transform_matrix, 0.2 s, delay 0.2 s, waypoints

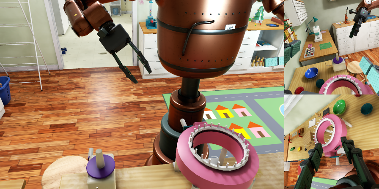R 338 -308 1208, 56 55 -62, 21 -82 -54, 49. L 515 50 1320, -8 -99 -14, -90 14 -41, 138. Camera 1007 -358 1557, -83 7 -55, 8 100 1
right matrix: 0.799 0.205 0.564 0.338 -0.178 -0.817 0.549 -0.308 0.574 -0.539 -0.617 1.208; gripper: 0.049
left matrix: -0.425 -0.901 -0.082 0.515 -0.096 0.135 -0.986 0.050 0.900 -0.411 -0.144 1.320; gripper: 0.138

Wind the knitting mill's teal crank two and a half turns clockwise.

right matrix: 0.846 0.140 0.515 0.324 -0.204 -0.807 0.554 -0.258 0.493 -0.574 -0.654 1.157
left matrix: -0.425 -0.901 -0.082 0.515 -0.095 0.135 -0.986 0.050 0.900 -0.411 -0.143 1.320
